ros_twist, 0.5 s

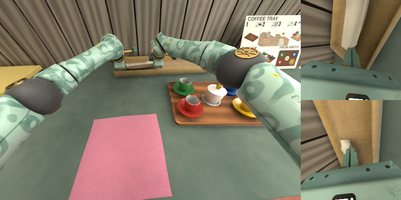R 869 -98 50, 70 0 -72, -72 -1 -70, 2. L 868 98 51, 70 -2 -71, -71 -1 -70, 2. Base. Head -6 46. Camera 273 -8 341, 69 -7 -72, -10 -100 0

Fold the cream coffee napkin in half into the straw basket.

right_twist: {linear: {x: -0.032, y: 0.000, z: -0.025}, angular: {x: -0.01, y: 0.24, z: 0.00}}
right_gripper: {position: 0.003}
left_twist: {linear: {x: -0.031, y: 0.000, z: -0.027}, angular: {x: 0.00, y: 0.24, z: -0.01}}
left_gripper: {position: 0.003}
cmd_vel: {linear: {x: 0.000, y: 0.000}, angular: {z: 0.000}}
head: {pan: 0.00, tilt: 0.00}
